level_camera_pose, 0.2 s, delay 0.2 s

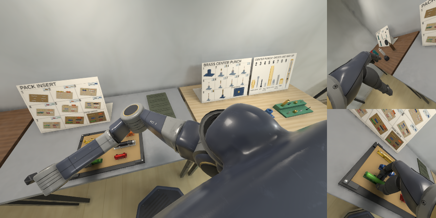R -374 593 173, 0 100 0, -24 0 97, 13, tips 15 31 125, 23 59 125, 7 59 125, -10 43 56, -22 42 51. L -615 372 -7, -35 93 14, 86 37 -35, 96, tips 15 12 123, 21 -106 124, 4 -106 125, -13 -107 122, -28 -104 102. Base. Head -40 48. Camera 626, 0 74 67, 100 0 0
R407648293500600500476500597013t500500500i500500500m500500500r500500500l500500500 L346593248465593514586537465096t500500500i500500500m500500500r500500500l500500500 B500500500 E500500

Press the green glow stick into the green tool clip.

R407642293500600500476500597027t500494500i500508500m499509500r500499504l501498505
